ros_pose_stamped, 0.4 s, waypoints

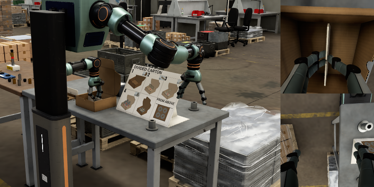R 385 -467 1028, 0 0 -100, 0 100 0, 126, tips 0 -75 146, 12 74 147, -12 74 147. L 377 265 868, 4 1 -100, -100 1 -4, 0, tips 0 8 145, 12 -8 147, -12 -9 147. Base. Camera -1034 -1488 1548, 69 67 -28, 70 -72 1
right_pose: {position: {x: 0.3845, y: -0.4670, z: 1.0281}, orientation: {x: 0.000, y: -1.000, z: -0.001, w: 0.001}}
right_gripper: {position: 0.1261}
right_thumb: {thumb_x: 0.0000, thumb_y: -0.0749, thumb_z: 0.1456}
right_index: {index_x: 0.0115, index_y: 0.0736, index_z: 0.1467}
right_middle: {middle_x: -0.0115, middle_y: 0.0736, middle_z: 0.1467}
left_pose: {position: {x: 0.3769, y: 0.2652, z: 0.8676}, orientation: {x: -0.704, y: 0.710, z: -0.014, w: 0.018}}
left_gripper: {position: 0.0000}
left_thumb: {thumb_x: 0.0000, thumb_y: 0.0076, thumb_z: 0.1452}
left_index: {index_x: 0.0115, index_y: -0.0085, index_z: 0.1466}
left_middle: {middle_x: -0.0115, middle_y: -0.0085, middle_z: 0.1466}
base: {forward: 0.0000, left: 0.0000, turn_left: 0.000}

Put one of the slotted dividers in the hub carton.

right_pose: {position: {x: 0.3843, y: -0.4672, z: 1.0280}, orientation: {x: 0.000, y: -1.000, z: -0.001, w: 0.001}}
left_pose: {position: {x: 0.3767, y: 0.2650, z: 0.8673}, orientation: {x: -0.704, y: 0.710, z: -0.014, w: 0.018}}
left_gripper: {position: 0.0081}
left_thumb: {thumb_x: 0.0000, thumb_y: 0.0131, thumb_z: 0.1457}
left_index: {index_x: 0.0115, index_y: -0.0138, index_z: 0.1469}
left_middle: {middle_x: -0.0115, middle_y: -0.0139, middle_z: 0.1469}
base: {forward: 0.0000, left: -0.0001, turn_left: 0.000}
